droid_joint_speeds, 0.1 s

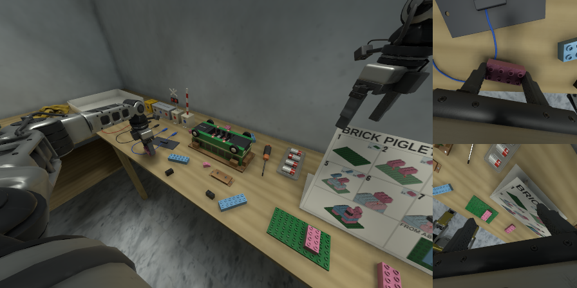R joints 109 13 -92 47 -78 104 -11, 566 -120 309, 0 0 -100, 73 -68 0, 110. L joints 62 70 -68 58 85 -81 -30, 434 578 39, 1 0 -100, -30 -95 0, 63. Torso joints 412. Base. Head 28 38. Camera 116 41 478, 70 38 -61, 47 -88 0

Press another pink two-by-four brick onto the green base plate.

[0.00, -0.01, 0.00, -0.02, 0.00, 0.00, -0.01, 0.00, 0.13, 0.19, 0.08, 0.83, -0.07, -0.35, 0.18, 0.52, -0.001, 0.000, 0.000, 0.00, 0.00, 0.00]
